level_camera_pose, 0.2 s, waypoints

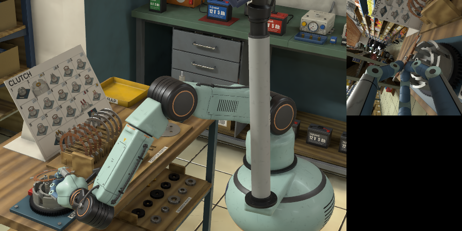R -301 928 1387, -52 18 84, 9 98 -16, 1, tips 0 -9 147, 6 5 146, -6 5 146. Base. Camera 1049, 1 46 89, 100 -3 0
R425732597448518584509598484001t500500500i500500500m500500500 B500500500

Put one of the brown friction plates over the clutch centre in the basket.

R425732597448519584509598483000t500511494i490492493m510492494
